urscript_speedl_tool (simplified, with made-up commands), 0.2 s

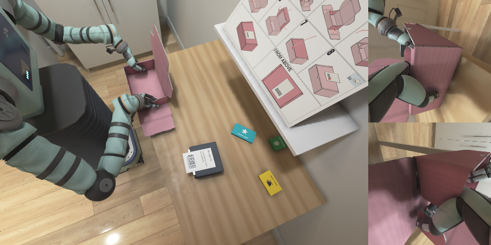R -126 744 413, 77 64 9, -35 30 89, 4, tips 14 21 104, 17 37 103, 5 38 102. L -209 730 611, 56 80 21, -36 0 93, 4, tips 13 -33 103, 17 -50 104, 4 -51 105. Base. Camera 1506, 1 92 39, 100 -1 0

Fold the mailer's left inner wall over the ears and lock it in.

right: speedl(in_tool([-0.030, -0.017, -0.038, -0.32, -0.01, 0.36]), a=5)
right: rq_move(154)
right: set_thumb([-0.008, -0.063, 0.002])
right: set_index([-0.002, 0.104, 0.002])
right: set_middle([0.003, 0.103, 0.015])
left: speedl(in_tool([0.000, 0.000, 0.000, 0.00, 0.00, 0.00]), a=5)
left: rq_move(253)
left: set_thumb([0.000, 0.000, 0.000])
left: set_index([0.000, 0.000, 0.000])
left: set_middle([0.000, 0.000, 0.000])
set_base([0.000, 0.000, 0.00])
